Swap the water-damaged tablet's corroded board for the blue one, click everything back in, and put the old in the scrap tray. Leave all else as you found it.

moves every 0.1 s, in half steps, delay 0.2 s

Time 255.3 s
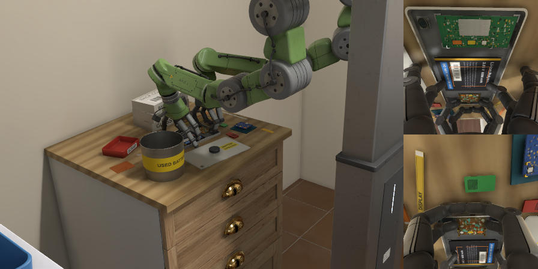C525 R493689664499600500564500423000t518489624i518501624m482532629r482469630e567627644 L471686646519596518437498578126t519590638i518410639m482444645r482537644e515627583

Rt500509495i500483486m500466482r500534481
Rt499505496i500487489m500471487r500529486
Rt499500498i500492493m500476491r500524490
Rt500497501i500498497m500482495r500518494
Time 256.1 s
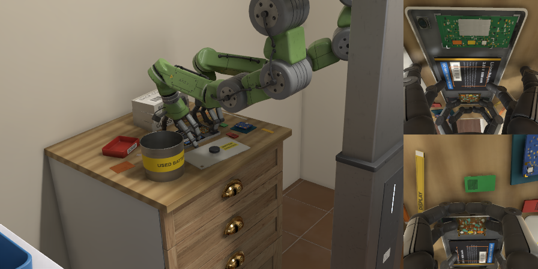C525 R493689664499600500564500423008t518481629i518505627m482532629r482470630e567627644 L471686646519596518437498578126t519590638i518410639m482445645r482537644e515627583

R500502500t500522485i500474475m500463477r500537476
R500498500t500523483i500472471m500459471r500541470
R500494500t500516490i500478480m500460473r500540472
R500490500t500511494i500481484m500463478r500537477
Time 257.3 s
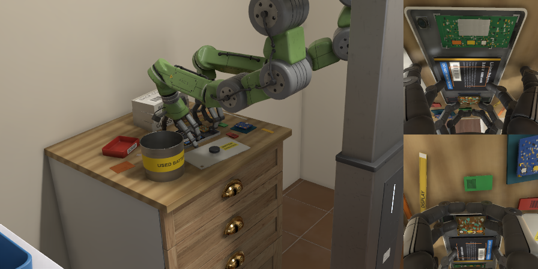C525 R493687664500600500564500423006t519482628i518504627m482530631r482469631e567626643 L471686646520596518437498578126t519590638i518410639m482444645r482537643e515627583

Rt500522485i500472474m500463475r500537475
Rt500523483i500471471m500459469r500541469
Rt500517490i500478481m500460472r500540472
Rt500511495i500481485m500464477r500537477
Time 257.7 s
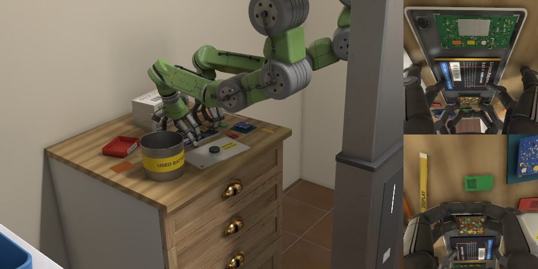C525 R493687664500600500564500423000t518489624i518500623m482531630r482469630e567626643 L471686646520596518437498578126t519590638i518410639m482444645r482537643e515627583

Rt500508496i500485488m500468482r500532482
Rt501504497i500490491m500473486r500527486
Rt501501500i500495496m500479491r500522491
Rt500497501i500501499m500485494r500515494
Rt500493503i500507502m500492497r500508497
Rt500491504i500511505m500497499r500503499
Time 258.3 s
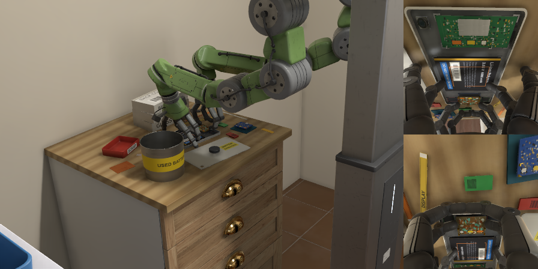C525 R493687664500600500564500423000t519488625i518500625m482531631r482469631e567626643 L471686646520596518437498578126t519590638i518410639m482444645r482537643e515627583

Rt500497502i500504502m500491497r500509497
Rt500511494i500486490m500474487r500526487
Rt500523485i500472473m500462474r500538474
Rt500522484i500472472m500459470r500541469
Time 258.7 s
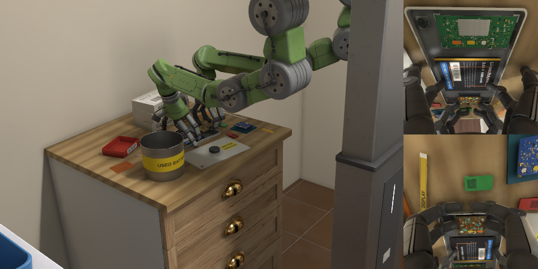C525 R493687664500600500564500423010t519481629i518507628m482531631r482469631e567626643 L471686646520596518437498578126t519590638i518410639m482444645r482537643e515627583

Rt500516490i500478480m500460472r500540471
Rt500511495i500481485m500463477r500536477
Rt500508496i500485488m500468482r500532482
Rt500504498i500490492m500473487r500527487
Rt500501500i500495496m500479491r500521491
Rt500497501i500501499m500485494r500515494
Rt500493503i500507502m500492497r500508497
Rt500491504i500511505m500497499r500503499
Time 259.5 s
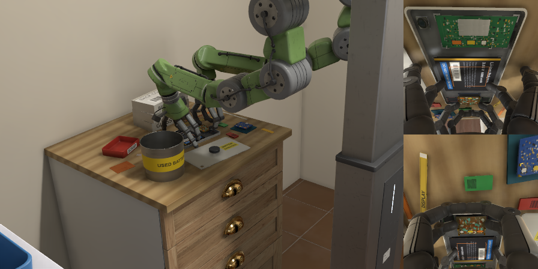C525 R493687664500600500564500423000t518487626i518500625m482531631r482469631e567626643 L471686646520596518437498578126t519590638i518410639m482444645r482537643e515627583

Rt500500501i500500499m500486494r500514494
Rt500514492i500482486m500470484r500530484
Rt500525482i500470469m500459470r500541469
Rt500520486i500475477
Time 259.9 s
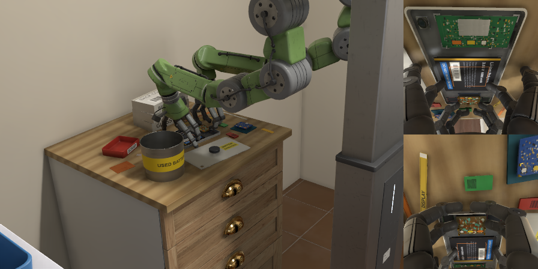C525 R493687664500600500564500423007t518482628i518505627m482531631r482469631e567626643 L471686646520596518437498578126t519590638i518410639m482444645r482537643e515627583

Rt500515491i500479482m500460473r500539473
Rt500510495i500482486m500464478r500535478
Rt500506496i500486488m500469483r500531483
Rt499502498i500491492m500474488r500526488
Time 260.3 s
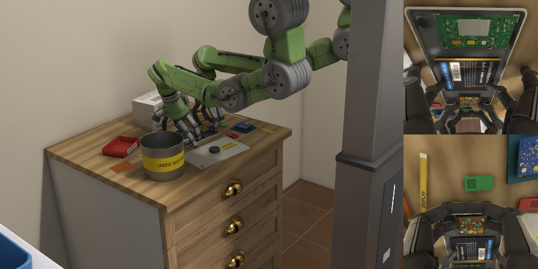C525 R493687664500600500564500423000t519490625i518501625m482531630r482469631e567626643 L471686646520596518437498578126t519590638i518410639m482444645r482537643e515627583

Rt499498500i500497496m500480491r500520491
Rt500495502i500503500m500486495r500514495
Rt500492504i500508504m500493498r500507498
Rt500491504i500511506m500497499r500503499
